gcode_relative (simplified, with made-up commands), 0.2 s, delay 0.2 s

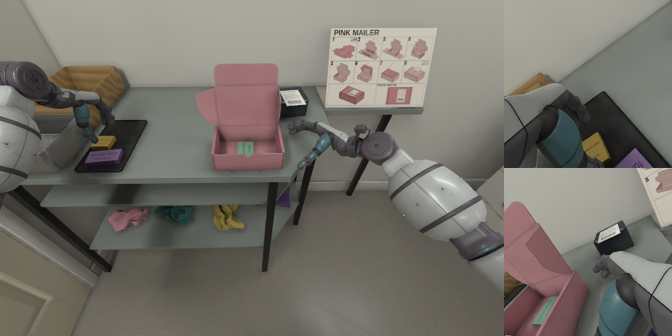R 810 -139 33, -3 89 -46, 100 4 1, 119, tips 21 -33 140, 30 149 141, 5 150 142. L 853 500 73, 1 -1 -100, -100 7 -1, 72, tips 22 -12 154, 30 -104 155, 6 -104 155. Base. Head 0 46. Camera 230 0 527, 70 0 -72, 0 -100 0

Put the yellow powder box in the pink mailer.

T2 G91 G1 X0.2 Y0.4 Z-0.7 A0.0 B0.0 C0.0 S72.8
